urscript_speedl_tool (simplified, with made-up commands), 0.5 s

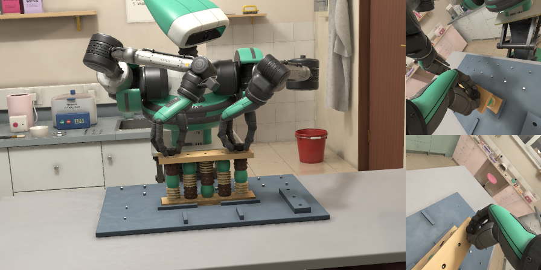R -96 330 1433, -1 100 1, -93 0 -36, 18, tips 14 30 124, 21 64 126, 3 61 125, -13 56 122, -28 58 110. L 78 330 1448, 1 100 2, 89 0 -46, 18, tips 15 -29 124, 22 -63 125, 4 -61 124, -13 -58 122, -27 -60 109. Base. Camera 490, -1 20 98, 100 5 0

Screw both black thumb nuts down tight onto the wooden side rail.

right: speedl(in_tool([0.000, 0.000, 0.001, 0.01, 0.01, -0.36]), a=5)
right: rq_move(202)
right: set_thumb([-0.009, -0.028, 0.006])
right: set_index([0.002, 0.025, 0.007])
right: set_middle([-0.002, 0.010, 0.004])
right: set_ring([0.000, 0.004, 0.000])
right: set_little([0.000, 0.004, 0.000])
left: speedl(in_tool([-0.001, 0.000, -0.001, -0.01, 0.00, -0.37]), a=5)
left: rq_move(202)
left: set_thumb([-0.004, 0.039, 0.012])
left: set_index([0.002, -0.028, 0.009])
left: set_middle([0.000, -0.008, 0.002])
left: set_ring([0.000, -0.003, 0.000])
left: set_little([0.000, -0.004, 0.000])
set_base([0.000, 0.000, 0.000])
